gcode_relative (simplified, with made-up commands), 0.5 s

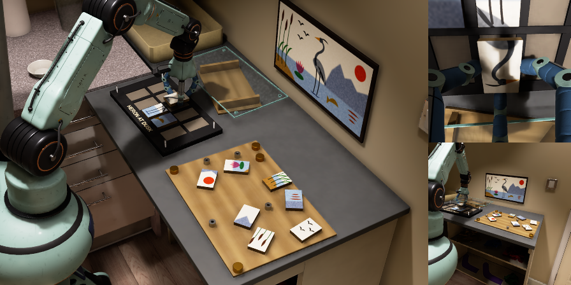R 453 313 49, -7 6 -100, 34 94 3, 47, tips 0 -32 147, 30 17 146, -24 15 146. Base. Camera -23 -1192 1171, 28 71 -64, 93 -37 0

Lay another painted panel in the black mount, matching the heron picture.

G91 G1 X-0.2 Y-0.9 Z-15.7 A-0.3 B-0.7 C-1.3 S32.0
